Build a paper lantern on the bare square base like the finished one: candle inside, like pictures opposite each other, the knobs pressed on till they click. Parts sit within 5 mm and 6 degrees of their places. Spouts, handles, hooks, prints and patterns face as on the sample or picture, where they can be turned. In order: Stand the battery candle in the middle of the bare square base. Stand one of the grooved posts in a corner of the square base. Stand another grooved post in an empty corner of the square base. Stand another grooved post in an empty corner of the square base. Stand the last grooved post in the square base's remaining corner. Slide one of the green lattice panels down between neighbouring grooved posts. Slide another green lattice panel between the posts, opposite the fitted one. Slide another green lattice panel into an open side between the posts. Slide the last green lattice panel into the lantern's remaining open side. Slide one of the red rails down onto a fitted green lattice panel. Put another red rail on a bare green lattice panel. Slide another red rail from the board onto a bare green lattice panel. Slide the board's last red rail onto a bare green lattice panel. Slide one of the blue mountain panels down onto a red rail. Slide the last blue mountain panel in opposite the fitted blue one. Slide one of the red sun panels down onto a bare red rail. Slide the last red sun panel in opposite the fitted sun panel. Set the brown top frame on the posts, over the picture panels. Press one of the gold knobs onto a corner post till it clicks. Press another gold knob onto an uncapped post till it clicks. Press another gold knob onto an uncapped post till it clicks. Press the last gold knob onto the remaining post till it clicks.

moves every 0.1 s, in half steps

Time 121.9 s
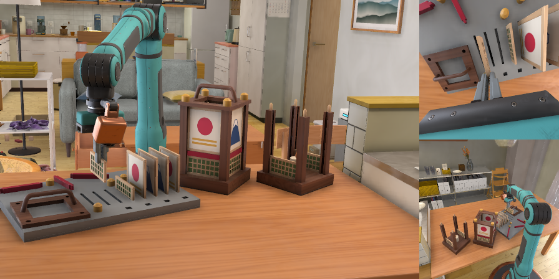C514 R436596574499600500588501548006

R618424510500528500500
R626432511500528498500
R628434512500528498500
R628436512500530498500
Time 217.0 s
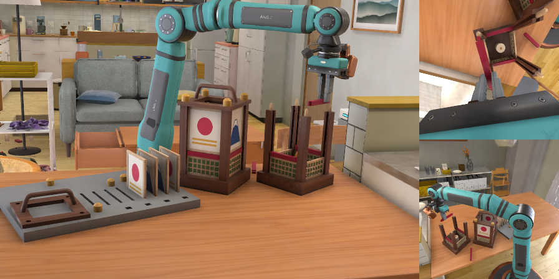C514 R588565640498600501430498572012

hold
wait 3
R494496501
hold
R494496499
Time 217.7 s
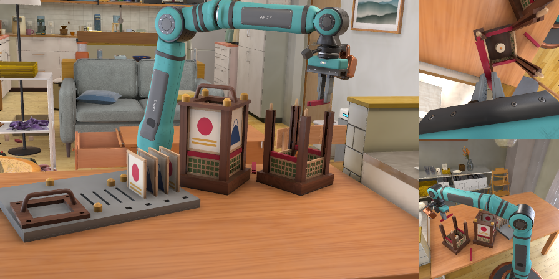C514 R588565640498600501430498572012

hold
R496498499
hold
hold
R498498502498500498500
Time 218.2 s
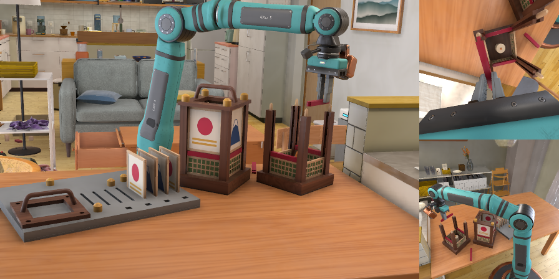C514 R588565640498600501430498572012

R502502502497500493500
R502504502
R500508502
R498510502
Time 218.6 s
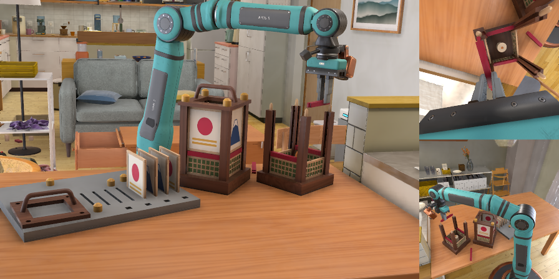C514 R588566640501600500430501572012

R498510502
R498510502
R498510502
R498510500
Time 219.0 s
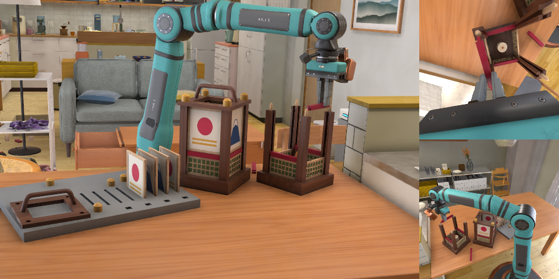C514 R589568640501600500430501572012

R498510500
R496510499
R496510501
R498510502
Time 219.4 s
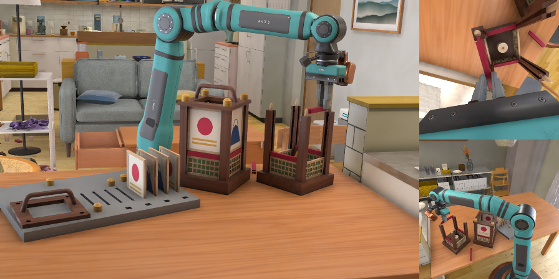C514 R588570640501600500430501572012

R498510502
R498510502
R496510501
R496508501
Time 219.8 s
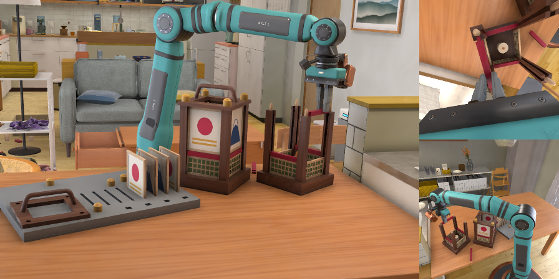C514 R588572640501600500430501572012

hold
R498500500
hold
hold
R498520502500500498509
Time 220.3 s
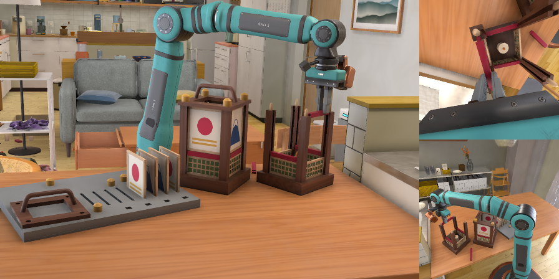C514 R588573640501600500430501572012

R498542500
R498564500498500498500
R496568499495500495500
R498554500486500485500
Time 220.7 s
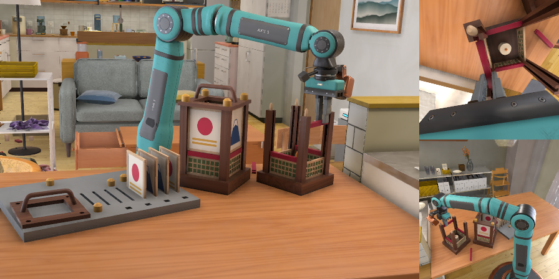C514 R589582640502600499430502572013

R496534499478500476509
R498516500471500469500
R496510499467500466500
R498518500469500468500
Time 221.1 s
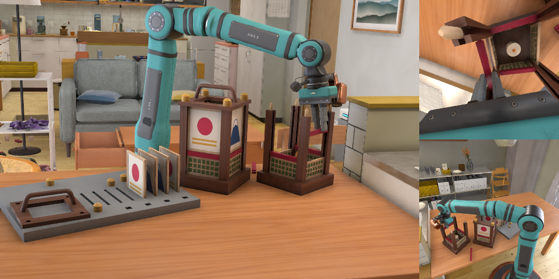C514 R588587640517597485432522570014

R498534502472500473509
R498560502
R498580500491500490509
R498584500496500497500
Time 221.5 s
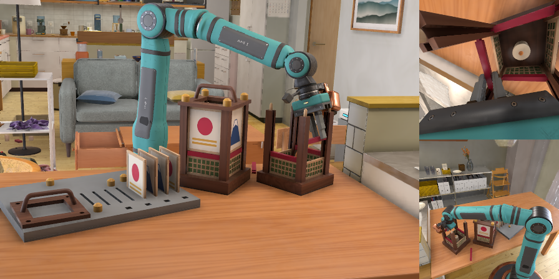C514 R588596640528592474436538566016

R498574500498500500509
R498554502
R496538501
hold
